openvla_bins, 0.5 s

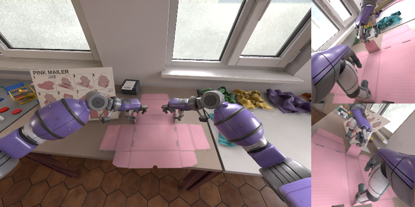R 77 66 547, -23 63 74, -86 -48 15, 22, tips 17 21 106, 17 73 107, 6 44 75, -10 40 66. L -86 67 545, 22 62 75, -85 49 -16, 22, tips 17 -21 107, 17 -72 107, 6 -44 74, -10 -40 66. Base. Head 0 43. Camera 1307, 0 -73 -68

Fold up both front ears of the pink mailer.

169 194 90 127 112 107 59 128 128 128 128 128 128 128 128 128 128 128 128 89 194 90 126 144 150 58 128 128 128 128 128 128 128 128 128 128 128 128 128 128 128 128 128
